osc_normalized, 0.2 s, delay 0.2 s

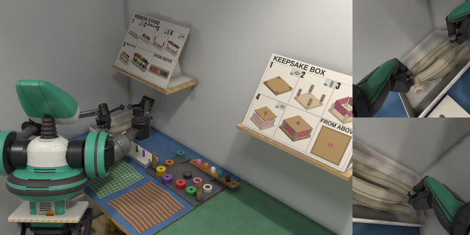R 792 -286 43, 11 9 -99, 87 47 14, 0, tips 14 42 124, 22 49 125, 4 51 125, -12 47 122, -27 49 109. L 668 -138 49, 13 -11 -99, -91 -42 -7, 0, tips 16 -47 121, 18 -58 126, 4 -50 124, -12 -48 122, -27 -50 110. Base. Camera -1272 -533 1165, 88 0 -47, 1 -100 1

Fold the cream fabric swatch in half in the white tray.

[0.001, -0.002, -0.003, 0.000, 0.000, 0.000, 1.00, 0.000, 0.000, 0.000, 0.000, 0.000, 0.000, 0.000, 0.000, 0.000, 0.000, 0.000, 0.000, 0.000, 0.000, 0.000, 0.001, -0.002, 0.000, 0.000, 0.000, 0.000, 1.00, 0.000, 0.000, 0.000, 0.000, 0.000, 0.000, 0.000, 0.000, 0.000, 0.000, 0.000, 0.000, 0.000, 0.000, 0.000, 0.000, 0.000, 0.000]
